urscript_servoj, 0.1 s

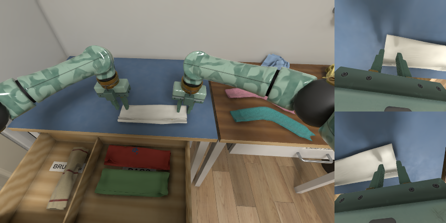R joints 92 10 -93 67 111 -90 85, 581 -24 817, 2 10 -99, -1 -100 -10, 30. L joints 78 38 -72 81 109 -105 74, 576 226 818, 0 -11 -99, 1 -99 11, 30. Torso joints 250. Base. Head 5 50. Camera 181 7 1279, 64 6 -77, 9 -100 0
servoj([1.5980, 0.1818, -1.6301, 1.1762, 1.9442, -1.5794, 1.4827]) # right
rq_move(185) # right
servoj([1.3691, 0.6659, -1.2529, 1.4199, 1.9059, -1.8262, 1.2839]) # left
rq_move(186) # left
set_torso([0.250])
set_base([0.000, 0.000, 0.0000])
set_head([0.0883, 0.8742])

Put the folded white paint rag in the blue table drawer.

servoj([1.5911, 0.1908, -1.6200, 1.1679, 1.9348, -1.5637, 1.4575]) # right
servoj([1.3642, 0.6662, -1.2436, 1.4061, 1.8949, -1.8112, 1.2593]) # left
set_base([0.000, 0.000, -0.0001])
